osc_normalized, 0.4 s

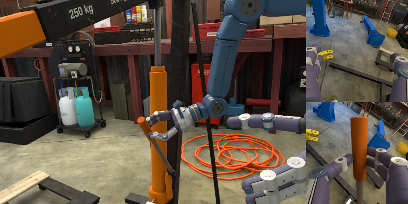R 729 -243 903, 95 0 -30, 14 -87 47, 20, tips 0 -14 143, 12 23 148, -12 23 147. L 625 230 1068, 93 -28 -24, -24 -96 17, 126, tips 0 75 145, 12 -74 147, -12 -74 147. Camera 768 520 1241, -7 -95 -29, -99 9 -7

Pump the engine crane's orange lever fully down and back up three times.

[0.202, 0.344, -0.387, -0.370, 0.233, 0.008, 0.91, 0.000, 0.000, 0.000, 0.000, 0.000, 0.000, 0.000, 0.000, 0.000, 0.000, 0.000, 0.000, 0.000, 0.000, 0.000, -1.00, 0.000, 0.000, 0.000, 0.000, 0.000, 0.000, 0.000, 0.000, 0.000]
